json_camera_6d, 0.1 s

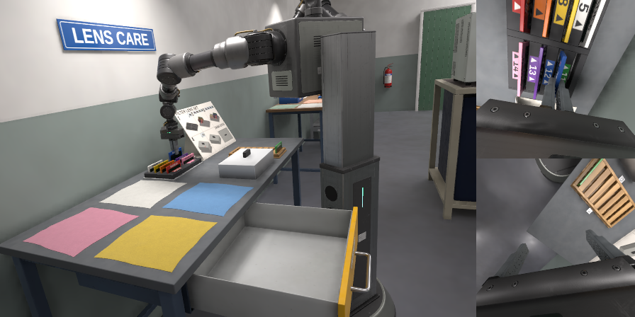R 252 -351 1712, 11 95 28, -85 23 -47, 110. L -315 -32 1568, 11 96 27, -91 -2 41, 5. Base. Camera 1288, -10 -96 -28
{"right": {"position": [0.252, -0.351, 1.712], "rotation": [0.516, 0.187, -0.836, -0.850, 0.232, -0.473], "gripper": 0.110}, "left": {"position": [-0.315, -0.032, 1.568], "rotation": [-0.392, 0.293, -0.872, -0.914, -0.015, 0.405], "gripper": 0.005}, "base": [0.000, 0.000, 0.000]}

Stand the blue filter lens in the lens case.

{"right": {"position": [0.252, -0.351, 1.712], "rotation": [0.516, 0.187, -0.836, -0.850, 0.232, -0.473], "gripper": 0.110}, "left": {"position": [-0.315, -0.026, 1.570], "rotation": [-0.391, 0.294, -0.872, -0.915, -0.016, 0.404], "gripper": 0.000}, "base": [0.000, 0.000, 0.000]}
